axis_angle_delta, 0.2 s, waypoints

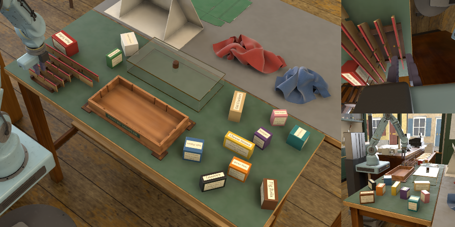R 392 154 88, 0 0 -100, -100 -1 0, 16. Base. Camera -273 -897 1219, 53 37 -76, 60 -80 3

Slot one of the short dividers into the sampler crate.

position: 0.0 0.7 -1.6; rotation: 0.05 -0.03 -1.00 1.1
